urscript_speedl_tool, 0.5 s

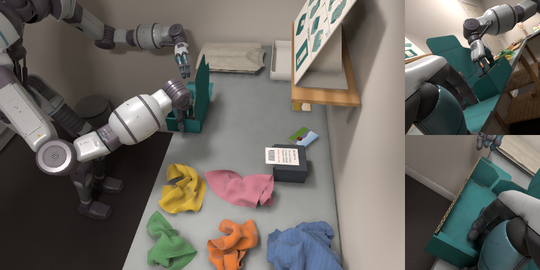R -140 901 962, -3 99 -12, 23 12 97, 49, tips 22 22 153, 30 90 154, 6 93 154. L -153 885 1307, 14 79 -60, -18 62 77, 50, tips 22 -23 153, 30 -94 155, 6 -93 154. Base. Camera 1728, -5 71 70, 100 7 0

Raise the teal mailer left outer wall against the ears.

speedl(in_tool([0.000, 0.002, 0.004, 0.00, 0.00, 0.00]), a=5) # right
rq_move(143) # right
set_thumb([0.000, -0.001, 0.000]) # right
set_index([0.000, 0.005, 0.000]) # right
set_middle([-0.002, 0.001, -0.001]) # right
speedl(in_tool([-0.012, 0.012, 0.039, 0.00, 0.00, 0.00]), a=5) # left
rq_move(148) # left
set_thumb([0.000, 0.000, 0.000]) # left
set_index([0.000, 0.000, 0.000]) # left
set_middle([0.000, 0.000, 0.000]) # left
set_base([0.000, 0.000, 0.000])
